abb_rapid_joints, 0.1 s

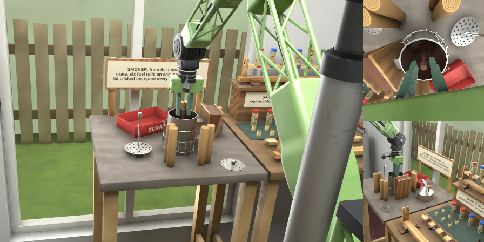R joints -7 36 99 0 46 7, 856 102 136, 0 1 -100, -1 100 1, 28. Torso joints 575. Base. Camera -446 497 681, 88 -27 -39, -25 -96 9
MoveAbsJ [-7.2,35.9,98.5,0.4,45.7,6.5], vmax, fine, tool0;
g_MoveTo 27.6;
Set_torso [574.7];
Set_base [0.0,0.0,0.0];

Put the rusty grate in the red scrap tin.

g_MoveTo 0.0;
